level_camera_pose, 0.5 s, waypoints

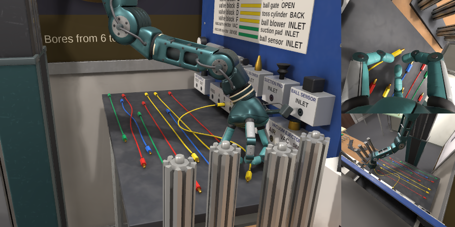R 179 347 627, -5 84 -53, -92 -25 -31, 21, tips 0 -19 137, 16 9 136, -16 10 136. Base. Camera 375, 0 34 94, 100 -1 0
R545587407495584447408475469021t500500500i500500500m500500500 B500500500

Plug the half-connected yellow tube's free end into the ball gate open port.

R547593406492585447408473471012t500505500i496498500m504497500
